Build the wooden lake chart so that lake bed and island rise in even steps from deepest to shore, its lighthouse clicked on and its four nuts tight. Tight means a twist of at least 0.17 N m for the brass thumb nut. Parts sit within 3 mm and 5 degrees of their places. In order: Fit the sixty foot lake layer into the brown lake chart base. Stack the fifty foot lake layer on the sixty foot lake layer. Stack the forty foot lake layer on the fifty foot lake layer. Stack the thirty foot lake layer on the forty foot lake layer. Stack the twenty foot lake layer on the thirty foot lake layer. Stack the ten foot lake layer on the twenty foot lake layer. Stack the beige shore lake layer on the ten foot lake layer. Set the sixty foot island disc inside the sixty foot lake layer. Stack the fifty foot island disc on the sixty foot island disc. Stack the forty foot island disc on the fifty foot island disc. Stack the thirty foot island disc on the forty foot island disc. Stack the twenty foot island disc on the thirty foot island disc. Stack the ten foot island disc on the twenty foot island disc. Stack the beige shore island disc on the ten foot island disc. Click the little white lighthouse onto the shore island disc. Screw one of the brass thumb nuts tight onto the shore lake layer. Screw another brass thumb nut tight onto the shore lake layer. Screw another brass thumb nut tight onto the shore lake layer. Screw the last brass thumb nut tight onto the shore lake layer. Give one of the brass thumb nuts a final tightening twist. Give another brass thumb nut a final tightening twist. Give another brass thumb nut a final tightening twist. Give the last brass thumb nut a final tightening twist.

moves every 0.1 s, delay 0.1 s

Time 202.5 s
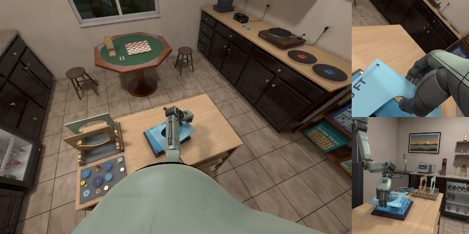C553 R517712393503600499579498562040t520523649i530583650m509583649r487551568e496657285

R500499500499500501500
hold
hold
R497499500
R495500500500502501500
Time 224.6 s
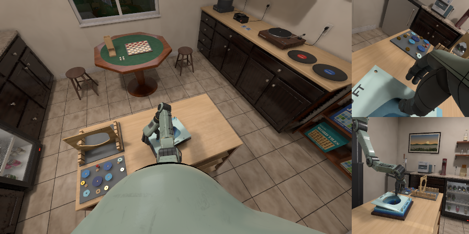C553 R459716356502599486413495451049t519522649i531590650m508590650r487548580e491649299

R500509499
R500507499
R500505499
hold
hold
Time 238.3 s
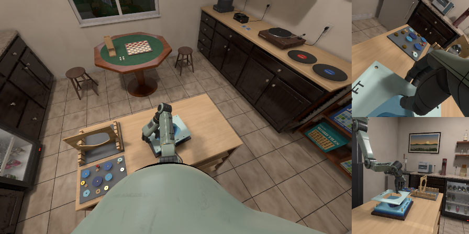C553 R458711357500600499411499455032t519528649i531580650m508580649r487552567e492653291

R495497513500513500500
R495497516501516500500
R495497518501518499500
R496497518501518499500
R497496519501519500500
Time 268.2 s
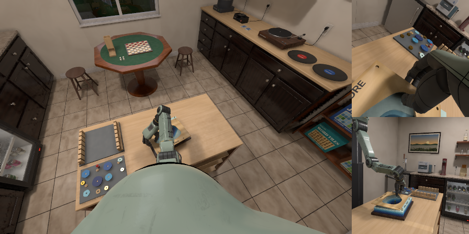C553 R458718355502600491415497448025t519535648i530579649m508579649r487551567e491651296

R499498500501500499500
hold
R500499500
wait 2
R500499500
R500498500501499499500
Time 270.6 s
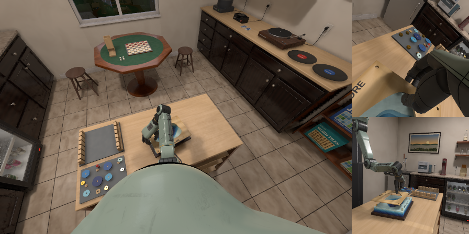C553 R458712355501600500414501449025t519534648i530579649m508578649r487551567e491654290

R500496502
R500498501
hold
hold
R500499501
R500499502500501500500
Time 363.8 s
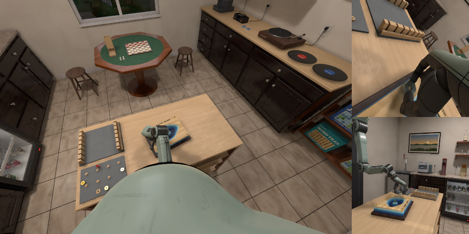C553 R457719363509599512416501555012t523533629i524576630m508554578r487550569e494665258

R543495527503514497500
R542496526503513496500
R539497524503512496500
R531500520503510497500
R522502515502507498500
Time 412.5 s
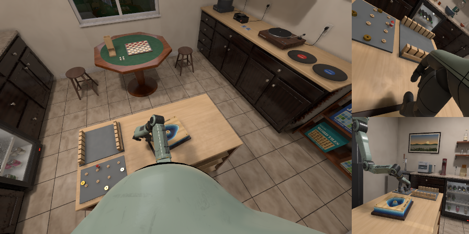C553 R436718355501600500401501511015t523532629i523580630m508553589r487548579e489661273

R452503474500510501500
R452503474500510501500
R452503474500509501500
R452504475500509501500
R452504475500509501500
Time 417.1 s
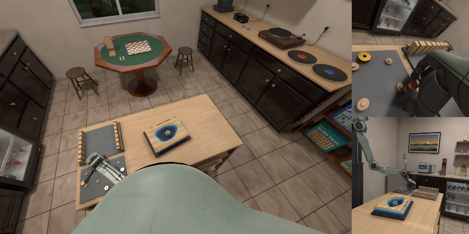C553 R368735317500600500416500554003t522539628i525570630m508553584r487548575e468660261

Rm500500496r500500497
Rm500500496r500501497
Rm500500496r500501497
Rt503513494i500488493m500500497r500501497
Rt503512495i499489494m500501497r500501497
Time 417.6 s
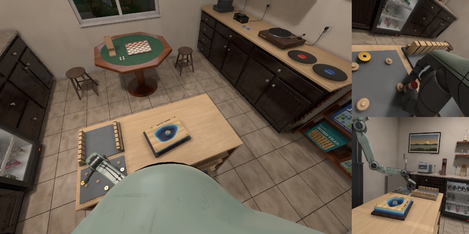C553 R368734317500600500416500554003t522539628i527569631m508553578r487549571e468660261

R500499500t503511495
R500498500t503510496i500490495r500502498
R501495500
R502492501
R508489504i502491495
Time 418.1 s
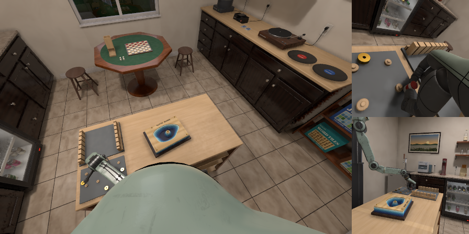C553 R368733317500600500416500554003t523539628i524569631m508554576r487551567e468660260

R516487509t501510496
R527487515
R538489521
R544491524
R547492525
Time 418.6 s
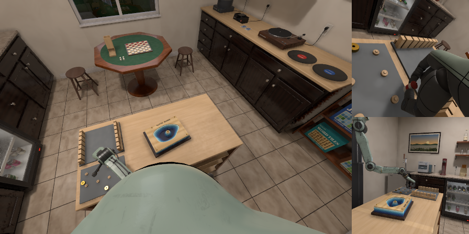C553 R382726325499600500416500554003t523539628i525569631m508554576r487552567e476662259

R548493526
R547493526
R547493526
R548494526
R548495527
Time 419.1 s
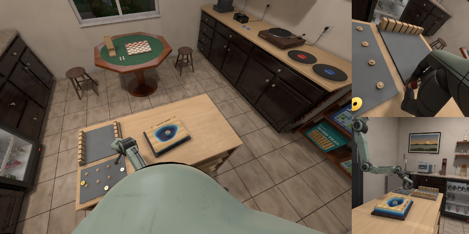C553 R408722338499600500416499554003t523539628i525569631m508554576r487552567e486664257

R548495527
R547495526
R547495526
R548495526
R548495526
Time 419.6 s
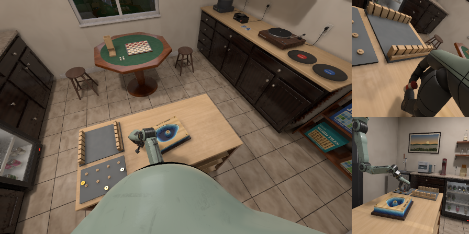C553 R435719353499600500416499554003t523539628i525569631m508554576r487552567e491664259

R547495527
R547495526
R547494526
R548495526
R547495526
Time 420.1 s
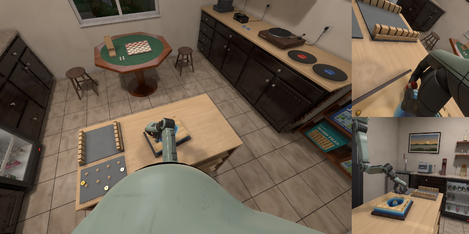C553 R461716367499600500416499554003t523539628i525569631m508554576r487552567e495663268

R546496525
R540498523
R532501518
R521502511
R510503505
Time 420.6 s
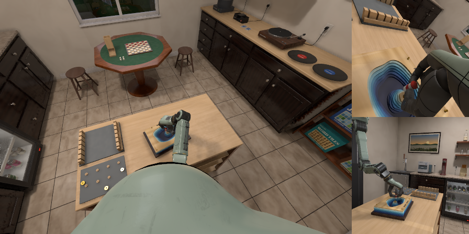C553 R483716378499600500416499554003t523539628i525569631m508554576r487552567e501659280

R503502502
hold
hold
hold
R500501500501500500500
R500502500
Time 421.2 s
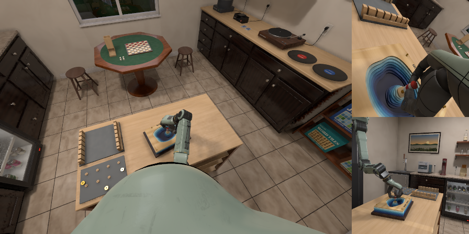C553 R485716379500600500416500554003t523539628i525569631m508554576r487552567e502658282

R500504500501500501500
R500505501501500501500
R500505500
R500504500
R500504500
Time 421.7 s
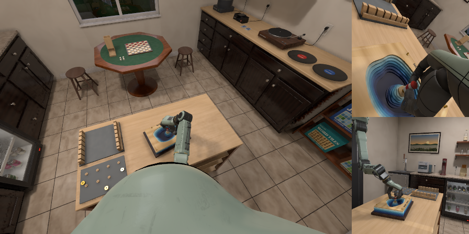C553 R485719380499600501416498554003t523539628i525569631m508554576r487552567e502658282

R500503500
hold
hold
R500501500t502511495i502489494
R500503500t502513494i502487493
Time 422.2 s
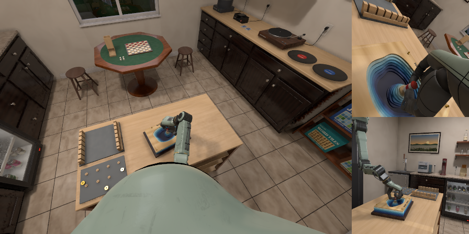C553 R484720380499600501416498554003t523539628i525569631m508554576r487552567e502658282

R500504500
R500505500
R500505500
R500507500
R500508500500500500500
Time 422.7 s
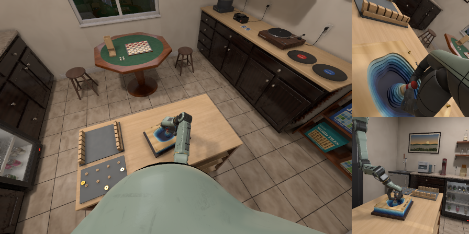C553 R484721380499600502416498554004t524539628i524569631m508554576r487552567e502658282

R500508500
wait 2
R500505500
R500503500
R500500500
R501498500
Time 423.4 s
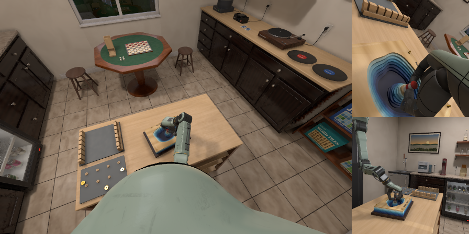C553 R484721380499600502416498554004t524538628i524569630m508554576r487552567e502658282

R500498500
R500498500
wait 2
Rt500507497i501493496
Rt500500499i500499500
Rt500499500i500501500
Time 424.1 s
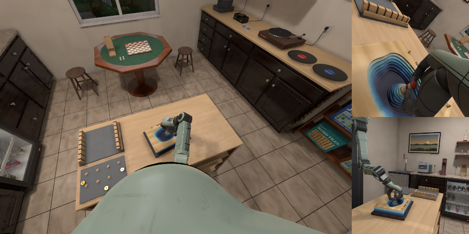C553 R484721379499600502416498554004t524539629i524569631m508554576r487552567e502658281

Rt500499500
Rt500499500i500501500
R500498500t500499500i500501500
R500491500t500495500i499505499m500500501r500500501
R498485498t500492501i499510499m500499506r500498506
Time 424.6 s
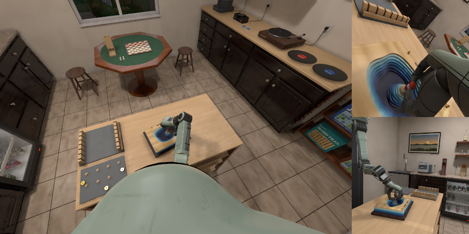C553 R484720379499600502416498554007t524536629i524571631m508554576r487552567e502658281

R493482491t499491501i499511499m500498509r500497508
R487484483t499496500m500498509r500497508
R478491474t499500499m500500507r500499506
R471498466499499500500t499502499m500501505r500500504
R467503461
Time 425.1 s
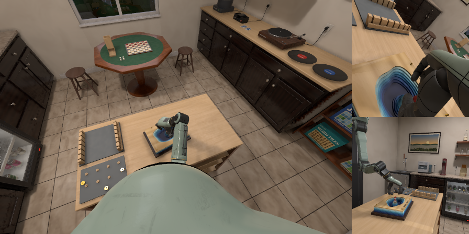C553 R475712369499600502415498553020t523529629i523583630m508552588r487548578e499662270

R466506460
R466507460500499500500r500500501
R466507459
R466507459
R466508459499499501500
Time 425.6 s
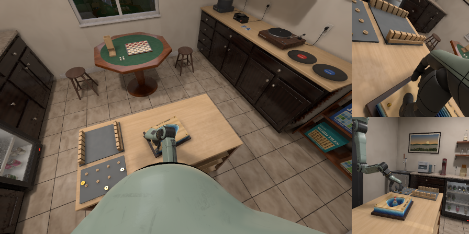C553 R458715349500600502415499553019t522529629i523583630m508553589r487548580e496665253

R466508459
R466509460
R466509460500499500500
R466508460
R466508459499499501500
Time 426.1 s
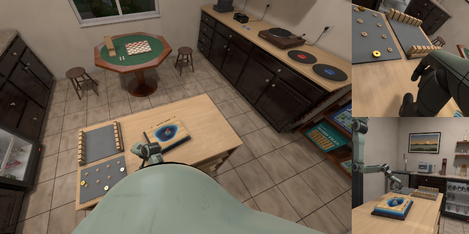C553 R439720326501600501414500551019t522529629i523583630m508553589r487548580e499666236

R466508459
R466507460
R467507461
R467506462499499501500
R468507462
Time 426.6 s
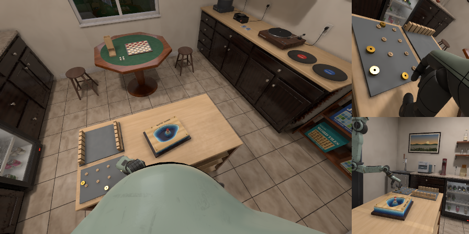C553 R420724304500600501414500551019t522529629i523583630m508553589r487548580e508665231

R473507469
R480506477
R488504486499499500500
R495503494
R498502499
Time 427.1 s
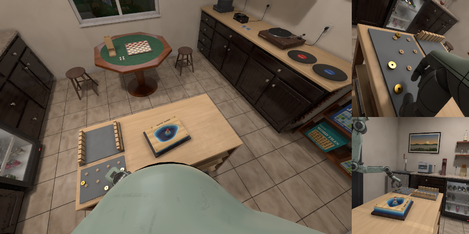C553 R409727291501600500413500550019t522529629i523583630m508553589r487548580e510665234

hold
R500500500
hold
hold
R499503498
R499508497
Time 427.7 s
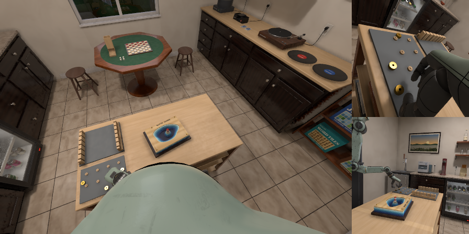C553 R409727291500600500413500550019t522529629i523583630m508553589r487548580e510665234

R498513495
R497516494
R498516496
R499514498
R500509500
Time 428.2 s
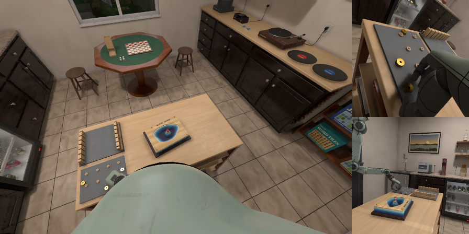C553 R408735289500600500413500550019t522529629i523583630m508553589r487548580e510665235

R500505500
R500502500
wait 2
Rt500503500i500498501
Rt500505500i500496501
hold
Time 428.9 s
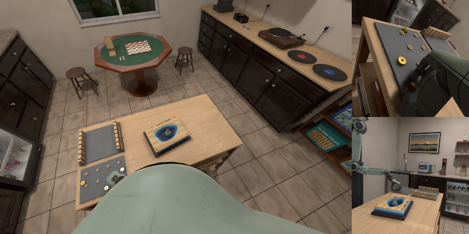C553 R407737289500600500413500550017t522531629i523582630m508553589r487548580e509665235

Rt500503500i500495500
Ri500495500
Rt500501500
Rt500502500i500496501
Rt500499499i500499500
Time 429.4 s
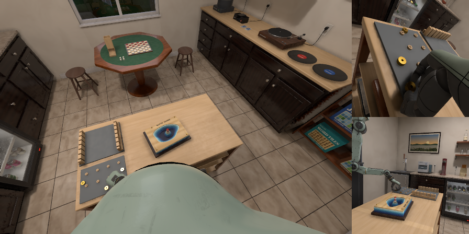C553 R407737289500600500413500550010t522535629i524576630m508553589r487548580e509665235

Rt500502499i500497499m500500498r500500498
Rt501505497i501495497m500500496r500500496
Rt501506498
R500499500t501507498i501494498m500500496r500500496
R500496501m500500496r500500497
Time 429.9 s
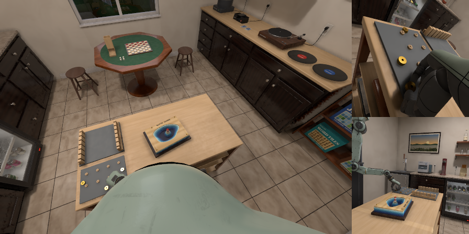C553 R408737289500600500413500550008t523536628i524574629m508553585r487548576e509665235

R500491502m500500496r500500497
R503487507501499500500t500507498i501493498m500500496r500501497
R507485516501498501500m500500496r500501497
R512485526500496501500
R516485536500495500500i501493497m500501497r500501497
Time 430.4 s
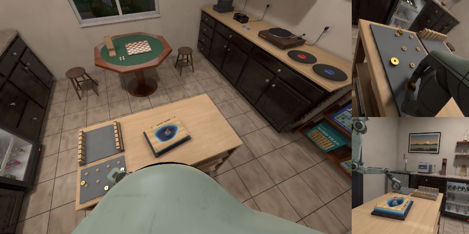C553 R410731294499600501412499547008t522536628i524574631m508553579r487549571e509665234

R518486542500494500500
R519487545500493500500
R520489546500493500500m500501499r500502499
R521489548501493500500
R522491549501493500500
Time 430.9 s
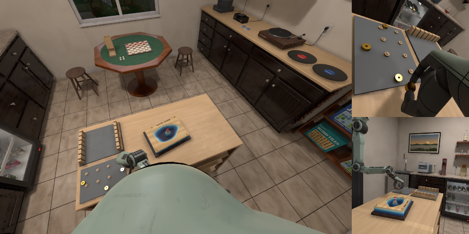C553 R422723320498600500406498535009t522536628i524574631m508554576r487552568e498666241

R522493550500493500500
R522494550500493500500
R522494550501492499500
R522495550501492499500
R522495550500493500500
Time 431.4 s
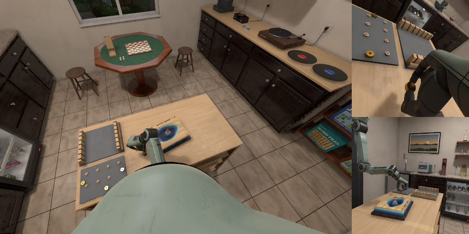C553 R433720345497600501402497522009t522536628i524574631m508555576r487552568e492665258

R522495550500493500500
R522495550501493500500
R522495549501493500500
R520496545500493500500
R518496542500494500500
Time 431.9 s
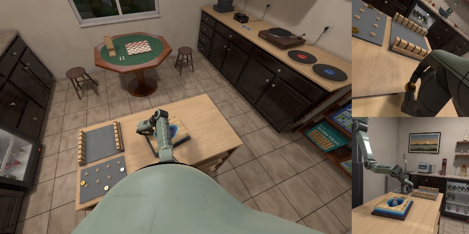C553 R445718372496600500400496508009t522536628i524574631m508555576r487552568e490656287

R515498535501495500500
R513501529501496500500
R509502519
R504502509501499500500
R501502502
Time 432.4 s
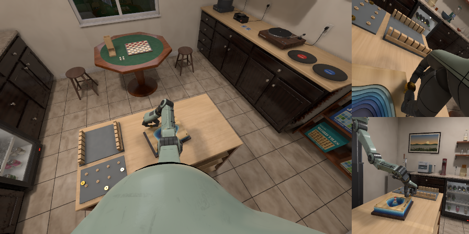C553 R452718387495600500400495500009t522536628i524574631m508555576r487552568e492641309

R500501500
R500500500500500499500
hold
hold
hold
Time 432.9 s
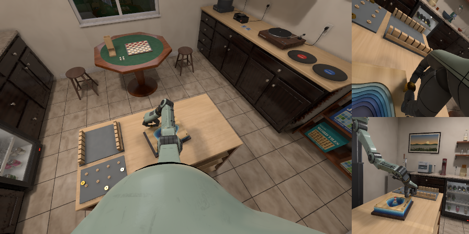C553 R452719388496600500400496500009t522536628i524574631m508555576r487552568e492640310

hold
Re500508498
R500499500e500513496
Re500515496
Rt502506498e500515497
Re500517497
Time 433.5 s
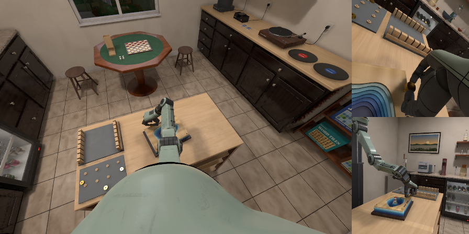C553 R452715388496600500400496500009t522536628i524574631m508555576r487552568e492641309

Re500519497
Re500520498
Re500521498
Re500521499
Re500521499
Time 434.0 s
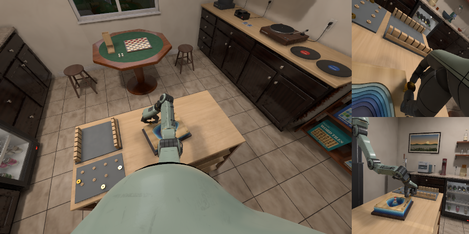C553 R452705388496600501400496500009t523536629i524574630m508555576r487552568e492643308

Re500520500
Re500519501
Re500519501
Re500519502
Re500519502
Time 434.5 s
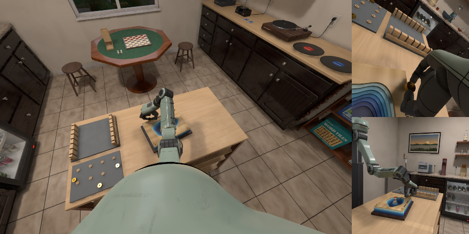C553 R452694388496600501400496500009t523536629i524574630m508555576r487552568e492643307

Re500519503
Re500517503
Rt500506498i501493496e500515503
R500500500e500512502
Re500510502
